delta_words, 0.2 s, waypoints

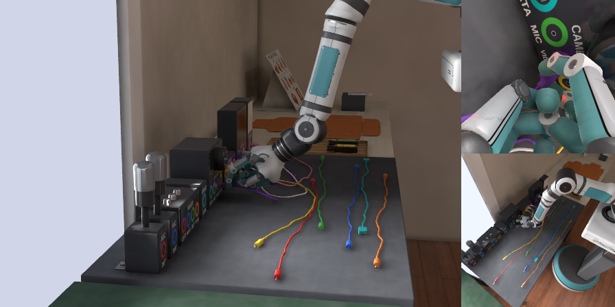R 10 484 1804, -74 64 20, 5 -24 97, 26, tips 0 22 116, 18 -10 145, 7 18 144, 18 -13 96, 23 8 74. Base. Camera 519, 0 21 98, 100 0 0

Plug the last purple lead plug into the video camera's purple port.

R left 2 up 1 near 1 open 1t500511474i492512494m503487495r494496497l496498519
